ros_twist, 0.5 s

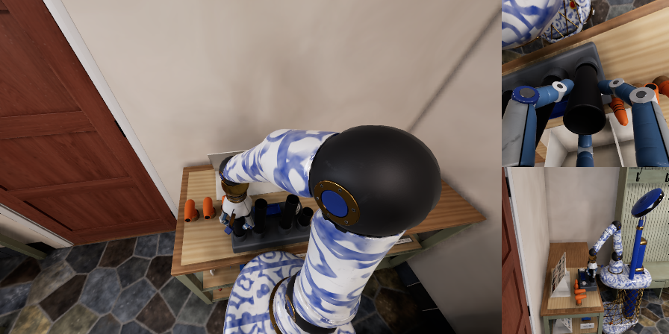R 322 128 188, -3 0 -100, 77 64 -3, 33, tips 0 -25 146, 21 14 146, -21 11 145. Base. Camera 19 138 779, 68 -11 -73, -16 -99 0

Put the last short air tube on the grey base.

twist: {linear: {x: -0.001, y: 0.000, z: -0.039}, angular: {x: 0.00, y: 0.02, z: 0.00}}
gripper: {position: 0.018}
thumb: {thumb_x: 0.000, thumb_y: 0.000, thumb_z: 0.000}
index: {index_x: 0.000, index_y: 0.000, index_z: 0.000}
middle: {middle_x: 0.000, middle_y: 0.000, middle_z: 0.000}
cmd_vel: {linear: {x: 0.000, y: 0.000}, angular: {z: 0.000}}
